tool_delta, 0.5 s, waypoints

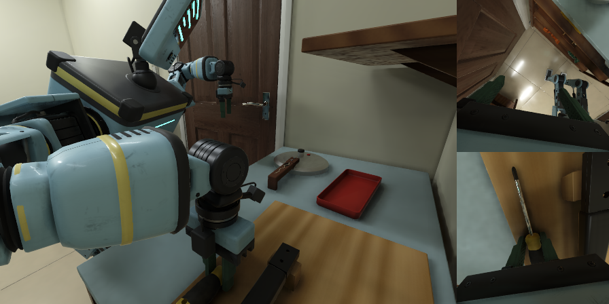R -27 324 267, -3 100 -4, 78 0 -63, 29. L -16 155 1024, 0 100 0, -24 0 -97, 110. Base. Camera 349, -1 33 94, 100 3 0

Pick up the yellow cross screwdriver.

R500502502500500500471 L504502501497501503500 B500500500
